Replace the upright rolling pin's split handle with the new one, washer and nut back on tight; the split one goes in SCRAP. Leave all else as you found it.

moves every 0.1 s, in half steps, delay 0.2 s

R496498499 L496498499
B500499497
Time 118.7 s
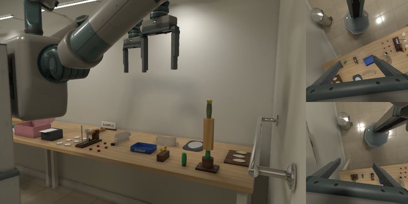C507 R507489449500600500426500567128e507440366 L477490541500600500426500568128e401421578

B502495487
R497498499 B504490474
B505485462
B506480451
B507476441
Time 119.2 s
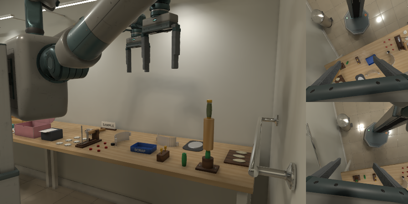C507 R508489442500600500430501571128e506441361 L483490535500600500430500571128e407421576

B508473432
B508471426
B509469422
B509468421
B509469422
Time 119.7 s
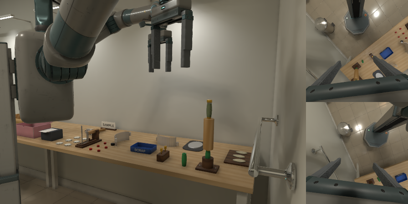C507 R514489404500600500448500586128e492441328 L511490500500600500449500586128e444421560

B508470424
B508472429
B507475436
B507479446
B505483456
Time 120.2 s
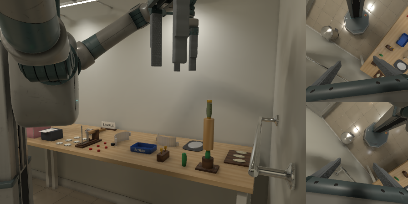C507 R507489356500600500476500597128e461440288 L533490449500600500476500597128e489421523

B504487468
B503492480
hold
hold
hold
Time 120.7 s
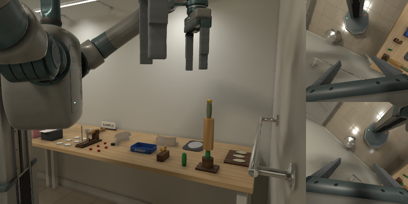C507 R501489340500600500486500599128e449440277 L537490430500600500486500599128e501421509

hold
hold
hold
hold
hold
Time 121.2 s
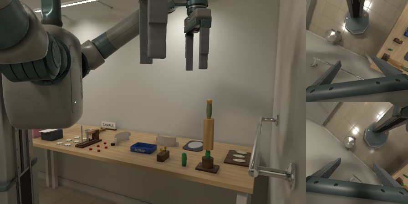C507 R501489341500600500486500599128e449440277 L537490431500600500486500599128e501421509

hold
L503500522500500500496
L513504542500502500489
L526508574
L537512599499502498491
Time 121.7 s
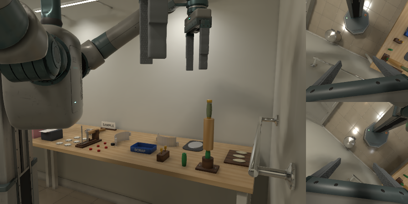C507 R501489341500600500486500599128e449440277 L537490432500600500486500599117e501421509

L544512620499502498500e494526585
L546514630500504500492e490528586
L546514632e489530582
L546516632500504500491e487534579
L548514631e486534575
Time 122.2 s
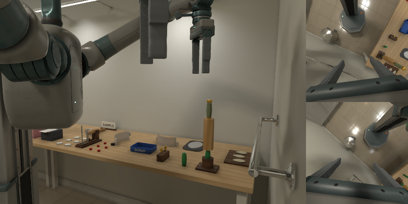C507 R501489341500600500486500599128e449440277 L547493457500600500489500599100e500427528

L548516631502502499492e486534569
L549514633502502499500e486534562
L549516633502504499492e486534558
L549516633e487536553
L548516631500504500491e489534546
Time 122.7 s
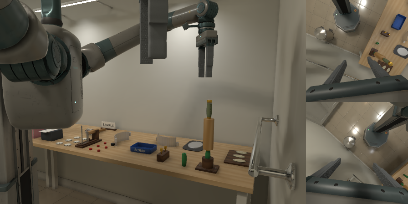C507 R501489341500600500486500599128e449441277 L557496481500600500490500600075e497433541

L546514632
L546514632502504499493
L546518632
L548520631501504497491
L546530624
